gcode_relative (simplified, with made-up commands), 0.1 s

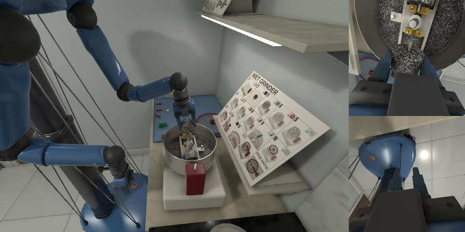R 204 -217 74, 0 0 -100, 0 -100 0, 26. L 501 -34 263, 16 -8 -98, -99 2 -16, 59. Base. Camera 409 -620 758, 4 80 -59, 100 -8 -4

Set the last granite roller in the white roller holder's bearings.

T2 G91 G1 X0.6 Y-2.5 Z-14.3 A1.5 B2.7 C0.1 S49.0
